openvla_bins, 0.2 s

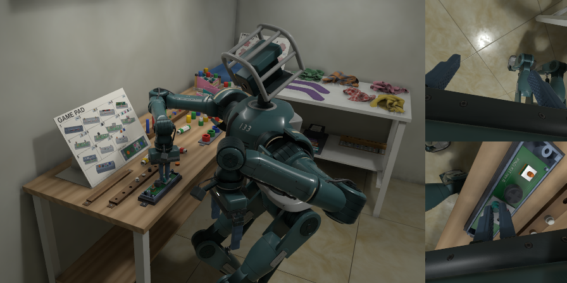R -187 136 1473, -4 89 45, -93 12 -33, 11. L 30 213 930, -5 90 44, -37 -43 82, 110. Base. Camera 838, 5 -90 -44

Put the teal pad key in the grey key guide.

128 129 128 128 128 128 15 128 128 128 128 128 128 255 128 128 128
